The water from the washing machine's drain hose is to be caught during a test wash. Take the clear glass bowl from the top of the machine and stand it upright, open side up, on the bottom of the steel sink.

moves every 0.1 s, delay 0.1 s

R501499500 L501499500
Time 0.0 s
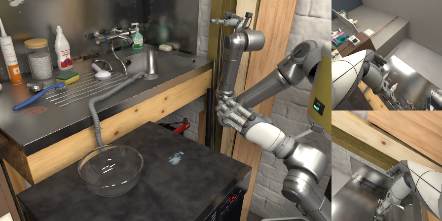C528 R562556567423483561562500578104t509490633i525612635m507613635r489613631e572650523 L553593427463483591581542541103t509510633i525388635m507387635r489387631e643677366

R494498498500498499500t501503501i500497501m500496500r500496500
R483497494500495498500t501507501i500493501m500493500r500493500
R472497490500492497500t502510500i500490500m500490500r500490500
R465496487499490496500t502510500i500490499m500490500r500490500e493495490
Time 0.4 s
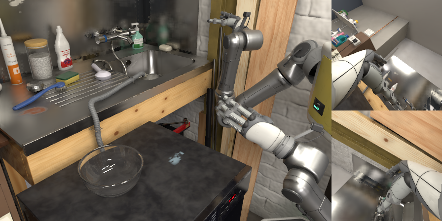C528 R555556565419485557557498582091t510497634i525604636m506606635r489606631e570650521 L553592427463483591581542541103t509510633i525388635m507387635r489387631e643677367

R458496484499488494500t501509499i500491499m500489500r500490500e492493490
R454496482499486494500t501509500i500491500m500489500r500490500e491492488
R452496480500486494500t502510500i500490500m500489500r500489500e491492486
R451497478500486493500t501505500i500494500m500495500r500495500e491492486
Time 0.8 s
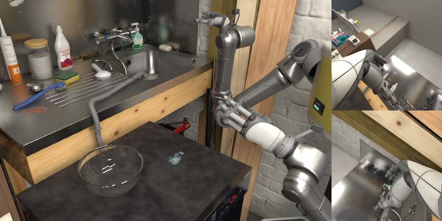C528 R538555558410492543544496590070t512508634i525594635m506593635r489594631e568647517 L553593427463483591581542541103t509510633i525388635m507387635r489387631e643677367

R451499476499486492500t501504500i500495500m500495500r500495500e491491494
R453501475499485492500t501504500i500496500m500496500r500496500e493491504
R455502473499486492500t500505500i500497500m500499500e493491501
R455504472499486492500t501519498i499490499m500495499e493493491
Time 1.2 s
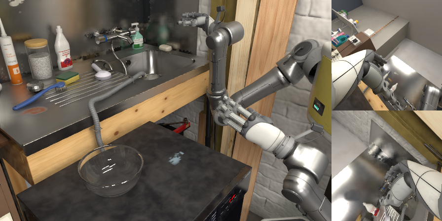C528 R517555548403502525525493597057t513514634i525587635m506587635r489587631e564643515 L553593427463483591581542541103t509510633i525388635m507387635r489387631e643677367

R456505468499486492500t500501500i500499500m500499500e492491489
R457506467499486491500e492490500
R458507466498487491500e492489500
R460509466498487491500e493490491
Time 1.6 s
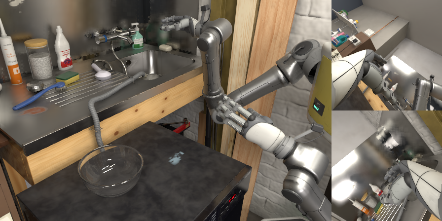C528 R498558534401514507506493600051t513518634i525584635m506585635r489586631e561640513 L553593427463483591581542541103t509510633i525388635m507387635r489387631e643677367

R462511464498487490500i500501500e492489491
R463512462499487489500e492489498
R465514462499487489500e493489495
R467516461498487489500e493490487
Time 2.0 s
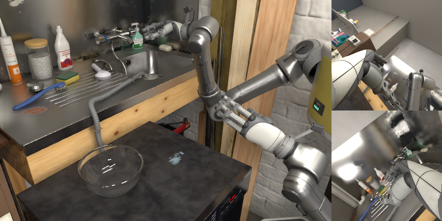C528 R482564518405528490488496599053t513516634i525585635m506585635r489586631e557635510 L553593427463483591581542541103t509510633i525388635m507387635r489387631e643677367

R469518459498488488500
R470519459498488488500
R473521458498488487500
R475523458499489486500
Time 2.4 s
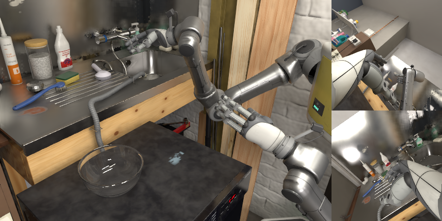C528 R468573501414543473471502596053t513516634i525586635m506585635r489586631e555631503 L553593427463483591581542541103t509510633i525388635m507387635r489387631e643678367

R477524457499489486500e495487481
R480527458498490485500e496487482
R483529458498490484500
R485531458498490483500
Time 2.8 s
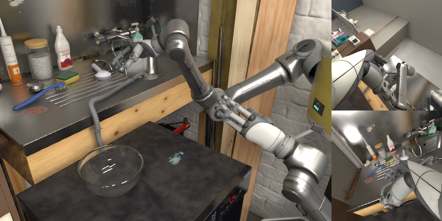C528 R460585483429559461459512591054t513516634i525586635m506585635r489586631e553626495 L553593427463483591581542541103t509510633i525388635m507387635r489387631e643677367

R488532460499491482500
R492532462499493482500
R496533465499494482500
R499533468498494481500
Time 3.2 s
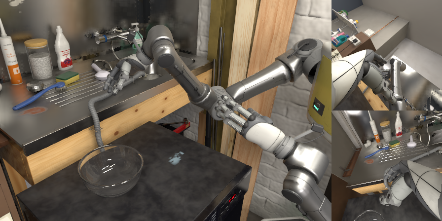C528 R455599465451573452453524585054t513516634i525586635m506585635r489586631e552619486 L553593427463483591581542541103t509510633i525388635m507387635r489387631e643677367

R500533472499495482500
R502535476499497484500e497487491
R501536481500498488500e498495501
R499535487500499493500e500502503
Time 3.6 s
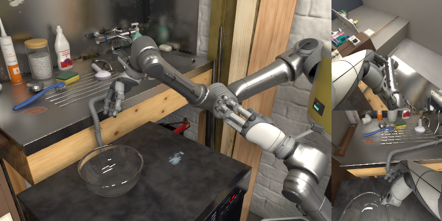C528 R456614453474582449456537582054t513516634i525586635m506585635r489586631e551613479 L553593427463483591581542541103t509510633i525388635m507387635r489387631e643677367

R497531493
R498527495499500499500
R499518497
hold
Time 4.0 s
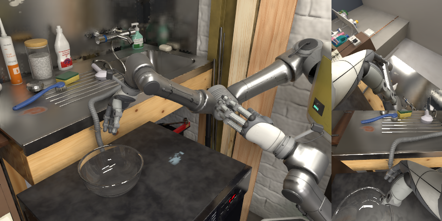C528 R455627450478583449457539582054t513516634i525586635m506585635r489586631e552616480 L553593427463483591581542541103t509510633i525388635m507387635r489387631e643677367

hold
R501499501
hold
R500501500t500502500i500498500m500498500r500498500
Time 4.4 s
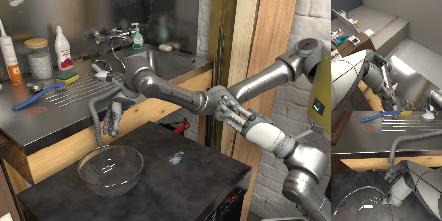C528 R455628450478583449457539582054t513516634i525586635m506585635r489586631e552616479 L553593427463483591581542541103t509510633i525388635m507387635r489387631e643677367

R497509495t501505500i500495500m500494500r500494500e498498505
R493519489t501509500i500491500m500491500r500491500e499497503
R491525487t502510500i500490500m500490500r500490500e499495498
R491524486t500503500i500495500m500495500r500495500e500493493
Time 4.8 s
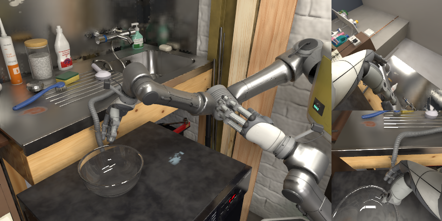C528 R452635445478583449457539582037t514524634i525577635m506576635r489577631e552615480 L553593427463483591581542541103t509510633i525388635m507387635r489387631e643677367

R492522488t500502500i500496500m500496500r500496500e499493495
R493520490t500502500e498492497
R494516493e498491497
R495512494t500503500i500498500m500499500
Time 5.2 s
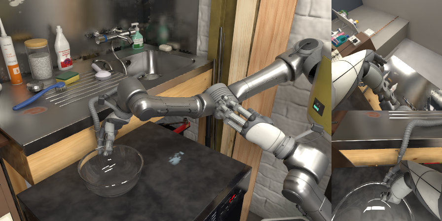C528 R449643441478583449457539582031t515526634i525573635m506573635r489573631e551614478 L553593427463483591581542541103t509510633i525388635m507387635r489387631e643677367

Rt501513497i499492498m500496498
Rt499500500i501500500m500500499
R502499501t500498501i500502501m500501501
Rm500503501
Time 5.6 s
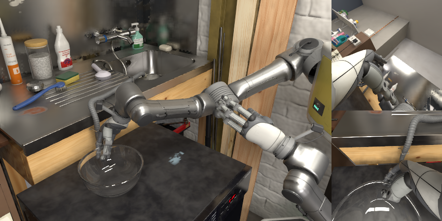C528 R447646440478583449457539582025t515530634i525571635m506572635r489573631e551612477 L553593427463483591581542541103t509510633i525388635m507387635r489387631e643677367

hold
hold
R502498502
hold
R502498502
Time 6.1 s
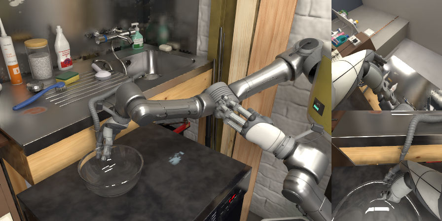C528 R448645440478583449457539582028t515529634i524572636m506573635r489573631e551612477 L553593427463483591581542541103t509510633i525388635m507387635r489387631e643677367

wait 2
R502499501t500502500i500498500
Rt501505500i500495500m500497500r500496500
Rt501506500i500493500m500495500r500495500
Rt501505500i500493499r500495500
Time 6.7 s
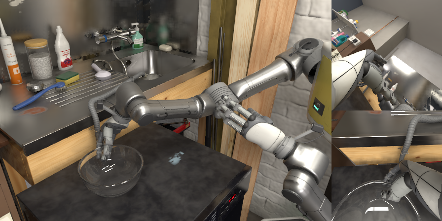C528 R448645440478583449457539582023t515532634i524569636m506572635r489571631e551612477 L553593427463483591581542541103t509510633i525388635m507387635r489387631e643677367

Rt501505500i500493499m500495500r500495500
Rt501504500i500494500m500495500r500495500
Rt501504500m500495500r500495500
Rt501504500i500495500m500495500r500495500
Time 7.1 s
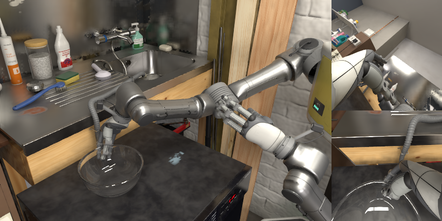C528 R448645440478583449457539582009t516538634i525561636m506565635r489565631e551612477 L553593427463483591581542541103t509510633i525388635m507387635r489387631e643677367

Rt501504500i500494500m500495500r500495500
Rt501504500i500497500m500495500r500495500
Rt500500499i500500499m500495500r500494500
Rm500495500r500499499
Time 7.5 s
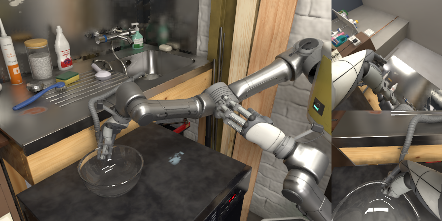C528 R448645440478583449457539582003t517540635i525557636m506559636r489559632e551612477 L553593427463483591581542541103t509510633i525388635m507387635r489387631e643677367

Rt502518494i498488496m500496498r500496498
Rt504534485i496480492m500494495r500495498
Rt506543478i495476489m499490494r500495498
R502493501t506541477m499490494r500494497
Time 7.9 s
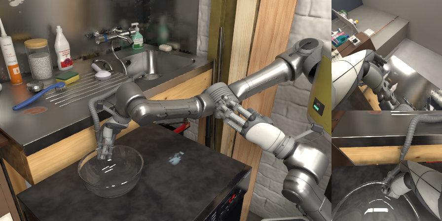C528 R448645440478583449457539582000t517541634i525555635m507558635r489558632e551612477 L553593427463483591581542541103t509510633i525388635m507387635r489387631e643677367

R502486501t506541478i494477488
R501477502t505540478
R501470503t505540478
R502465505t505540478 L502499501
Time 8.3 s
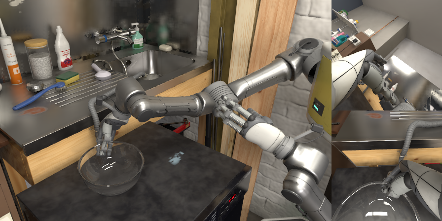C528 R448638440477583449457538582000t517541634i526555636m506558635r489559632e550610477 L552593427463483591581542541103t509510633i525388635m507387635r489387631e643677367

R503463508t505540478
R503465512t505540478
R503468513t505540478
R503478510t505540478
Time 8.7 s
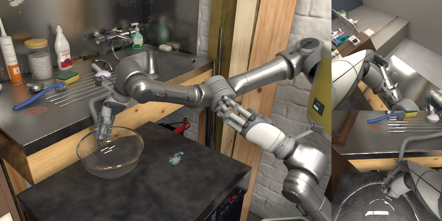C528 R448626443477583449457538582000t517541634i526555636m506558635r489559632e549606478 L553593427463483591581542541103t509510633i525388635m507387635r489387631e643677366

R503489506t505540478
R502496502t505540478i493476488
Rt505540478
Rt505540478
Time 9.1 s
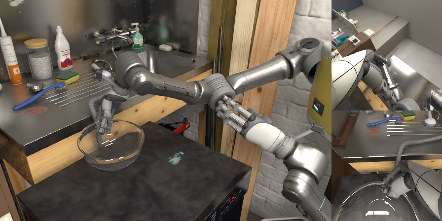C528 R448623445477583449457538582000t517541634i526554636m506558635r489559632e548605480 L552593427463483591581542541103t509510633i525388635m507387635r489387631e643677366

R502495501t505540478m499490495 L502497501
R502490501498500499500t505541478e499489501 L502491501e498492500
R502482502t505540478i493476487e499481502 L501483501e498483499
R502474502t505540478e499474501 L501476502e497477499
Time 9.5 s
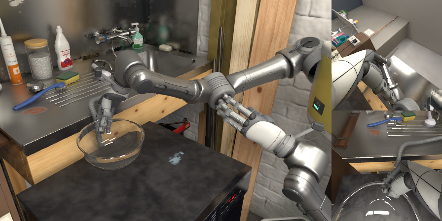C528 R448621445477583449457539582000t517541634i525554636m506558635r489559632e548604480 L552590427463483591581542541103t509510633i525388635m507387635r489387631e643677367

R503470502t505540478e499471499 L502472502e494478503
R502471501t505541478e499471499 L502472501e494478504
R502473501t505541478e499472499 L501474501e496478502
R501476501t505541478m500491495e499474499 L501478501e499477499
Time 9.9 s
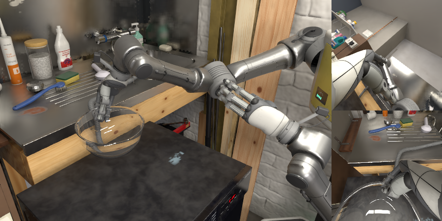C528 R448610445477583449457539582000t517541634i525554636m506558635r489559632e548594480 L553580427463483591581542541103t509510633i525388635m507387635r489387631e641667368

R502476501t505541478e499475499 L501478501e499478499
R502477502t505541478e499476500 L502478501e499478499
R502476502t505540478e499475500 L502477501e498478499
R502477502t505541478e499475500 L502479501e499478498
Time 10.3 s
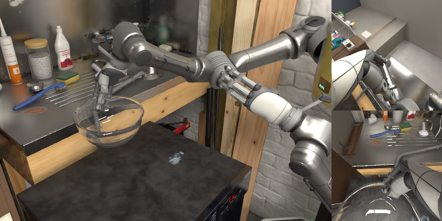C528 R448600445477583449457539582000t517541634i525554636m506558635r489559632e548582480 L553569427463483591581542541103t509510633i525388635m507387635r489387631e641656368

R502481501t505541478e500478500 L501483501e503478495
R502489501t505541478e500485500 L501490501e504483494
Rt505540478m500491496
Rt505540478i493476487
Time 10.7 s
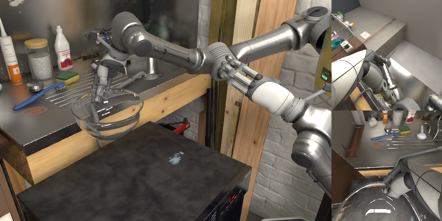C528 R448595445477583449457539582000t517541634i525554636m506558635r489559632e548577480 L553565427463483591581542541103t509510633i525388635m507387635r489387631e643650367

Rt505540478
Rt505540478
Rt505540478
R503497512498501499500t505540478i493475486
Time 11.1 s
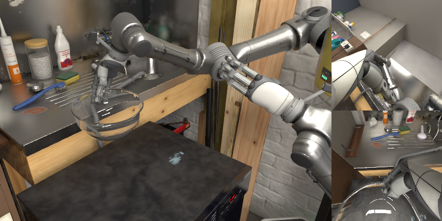C528 R448595445477583449457539582000t517541634i525554636m507558635r489559632e548577480 L552565427463483591581542541103t509510633i525388635m507387635r489387631e643650367

R502497525498503499500t505540478
R502498539499505499500t505540478
R501498547499507499500t505541478
R502499553499507499500t505540478
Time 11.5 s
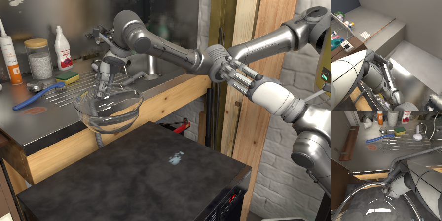C528 R448595455475583450462539584000t517541634i525554636m507558635r489559632e548580485 L552565427463483591581542541103t509510633i525388635m507387635r489387631e643650367

R502498556499508499500t505540478
R502498558499508499500t505540478
R503498559499508499500t505540478 L502499501
R503498559499508500500t505540478e501507532
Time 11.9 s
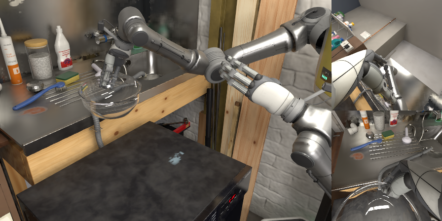C528 R448596479470583453471539587000t517541634i525554636m507558635r489560632e547586496 L552565427463483591581542541103t509510633i525388635m507387635r489387631e643650366

R504499559499508500500t505540478e500505532
R504498558499508499500t505540478e501502529
R505498557499508499500t505540478e502501527
R506498557499508499500t505540478e502500526
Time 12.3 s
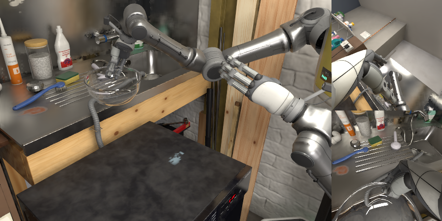C528 R449596503464583457481539590000t517541634i525554635m507558635r489560632e548589509 L553565427463483591581542541103t509510633i525388635m507387635r489387631e643650367

R507499557499509499500t505540479e504500528
R507498557499509499500t505540479
R508498558499508500500t505540479
R509497557499508500500t505540479
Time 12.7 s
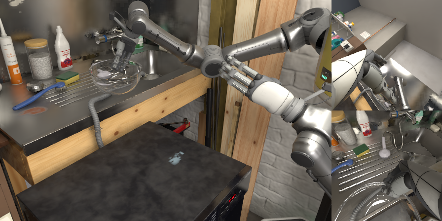C528 R451596530459583462494539592000t517541634i525554635m507558635r489560632e550590523 L553565427463483591581542541103t509510633i525388635m507387635r489387631e643650367

R509498557499508500500t505540479
R509498556499508500500t505540479
R510498556499508500500t505540479
R510497555499509500500t505540479
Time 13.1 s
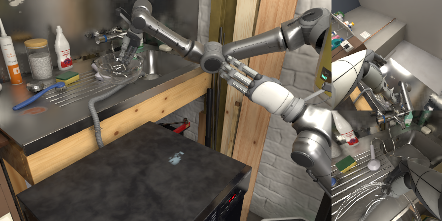C528 R453597551456583466503539592000t517541634i525554635m507558635r489560632e551590531 L553565427463483591581542541103t509510633i525388635m507387635r489387631e643650367

R511497556499509500500t505540479m499492496
R512497556499509500500t505540479e506488526
R512497556499508500500t505540479
R514498555499508500500t505540479
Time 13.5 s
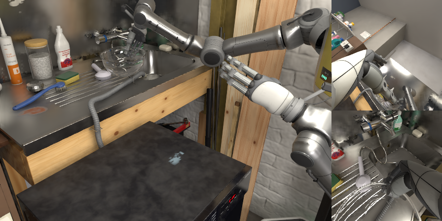C528 R457597575452583472514539591000t517541634i525554635m507558635r489560632e553586541 L552565428463483591581542541103t509510633i525388635m507387635r489387631e643650367

R516497554500508500500t505540479i493474486
R520497553500509500500t505540479
R522496552499509500500t505540479
R526497551499508500500t505540479
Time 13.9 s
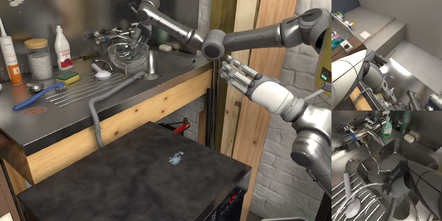C528 R463597598449583478525539589000t517541634i525554636m507558635r489560632e556581551 L552565428463483591581542541103t509510633i525388635m507387635r489387631e643650367

R528497549499508501500t505540479i493474485
R532497547500508501500t505540479
R535497545500508500500t505540479
R536500545499508500500t505540478
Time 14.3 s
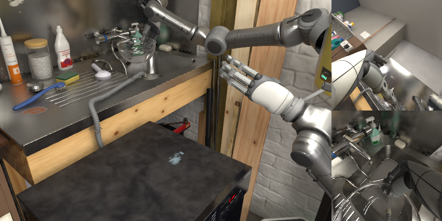C528 R474597619447583484535539585000t517541634i525554635m507558635r489560632e561580560 L553565428463483591581542541103t509510633i525388635m507387635r489387631e643650367

R536503544499507500500t505540479
R535510543499506500500t505540478e520503521
R533517541499506501500t505540479e521506520 Le498499500
R528528536499505501500t505540479
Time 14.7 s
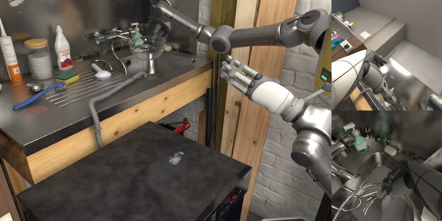C528 R490603640446583489543539581000t517541634i525554635m507558635r489560632e571582572 L553565428463483591581542540103t509510633i525388635m507387635r489387631e642651367

R523536529499504500500t505540479
R517544518t505540479
R509545508t505540479
R504543501500501501500t505540479
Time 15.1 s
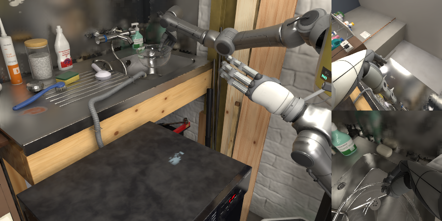C528 R496618650446584491546539580000t517541634i525554635m507558635r489560632e575585574 L553565428463483591581542541103t509510633i525388635m507387635r489387631e643650366

R502538499t505540479
R502531497t505540479
R502525498t505540479
R502515498t505540479
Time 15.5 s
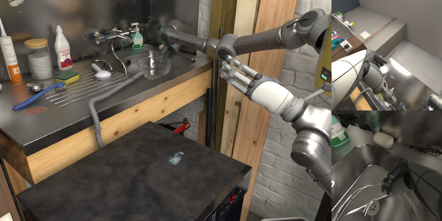C528 R496635650445583492547538580000t517541634i525554635m507558635r489560632e577592572 L552565428463483591581542541103t509510633i525388635m507387635r489387631e643650366

Rt505540479
R502498497t505540479
Rt505540479
Rt505540479
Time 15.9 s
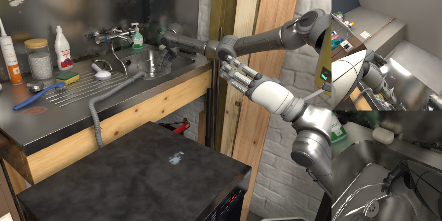C528 R496637650445583492547538580000t517541634i525554635m507558635r489560632e577593572 L553565428463483591581542541103t509510633i525388635m507387635r489387631e643650366

Rt505540479
R502496498498500502500t505540479
R502495497t505540479
R502495496t505540479
Rt505540479i493473485
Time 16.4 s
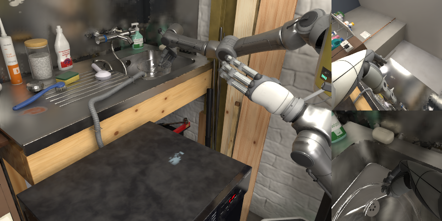C528 R496637650444583491546539579000t517541634i525554635m507558635r489560632e577593572 L552565428463483591581542541103t509510633i525388635m507387635r489387631e643650366

Rt505540479
Rt505540479
Rt505540479
R501503496t505540479
R498512491t505540479
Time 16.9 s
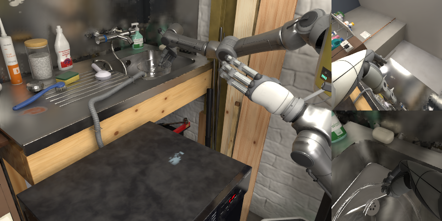C528 R496637649444583491546539579000t517541634i525554635m507558635r489560632e577594572 L552565428463483591581542541103t509510633i525388635m507387635r489387631e643650366

R495518484t505540479
R492516478t505540479
R490511473t505540479
R490505472t505540479
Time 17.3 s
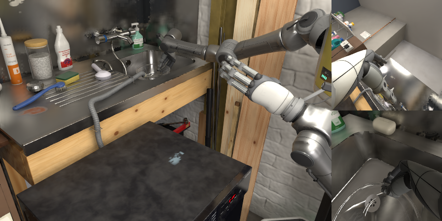C528 R493644644445583491547539579000t517541634i525554635m507558635r489560632e577597569 L552565428463483591581542541103t509510633i525388635m507387635r489387631e643650366

R491505475t505540479i493473484
R493508479t505540479
R496511487t505540479m499493497
R500513493t505540479
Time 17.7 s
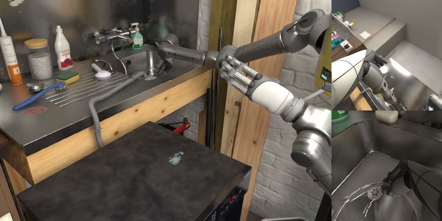C528 R489648634444583492547539579000t517541634i525554635m507558635r489560632e576603564 L553565428463483591581542541103t509510633i525388635m507387635r489387631e643650366

R502512497t505540479
R502509498t505540479
R502504499t505540479
Rt505540479
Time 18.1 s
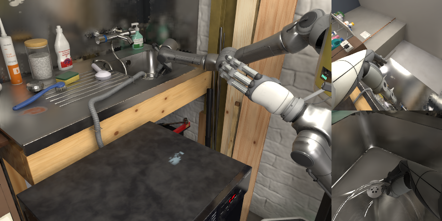C528 R488654633444583491546540579000t517541634i525554635m506558635r489559632e576604562 L553565428463483591581542541103t509510633i525388635m507387635r489387631e643650366

Rt505540479
Rt505540479
R501499498501500500500t504536482i494475486m500494497r501494497
Rt501517494i497488495m500497499r500497499
R502498498t500499500i501500500m500501500r499500500
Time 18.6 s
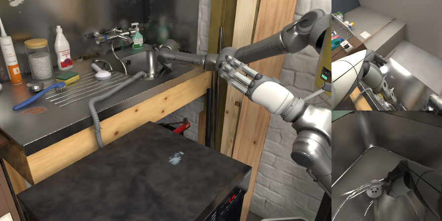C528 R488654633444583492546539580000t517541634i525554635m506558635r489559631e575604562 L553565428463483591581542541103t509510633i525388635m507387635r489387631e643650366

R502497499i500501500r499501500
R502496499m500501500r500501500
R504491499t500500499i499501500m500501500r501501500
R509484498t500499500i500501500m500502500r500502500
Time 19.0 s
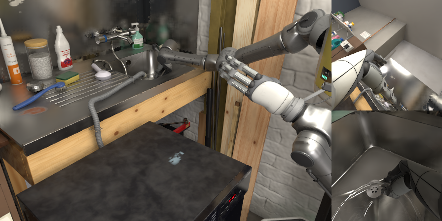C528 R488654633444583491546539579003t516538635i525556636m506559635r488560632e576604562 L553565428463483591581542541103t509510633i525388635m507387635r489387631e643650366

R513475498t499496499i500508500m500505500r500506500
R514468497t499493499i500512499m500509500r500508500e513505508
R512460497t499491499i500513499m500511500r500510500
R507454496501500501500t498491500i500512500m500512500r500510500
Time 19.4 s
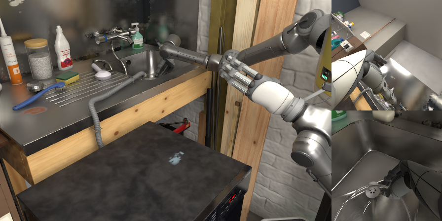C528 R492645632444582492546539579013t516534634i525563635m506564635r488566632e580608564 L553565428463483591581542541103t509510633i525388635m507387635r489387631e643650366

R501452495t498491500i500511500m500511500r500511500
R496454494501501501500t498490500i500511500m500511500r500511500
R493458494t498489500i500511500m500511500r500511500
R492462494500501501500t498490500i500511500m500510500r500510500
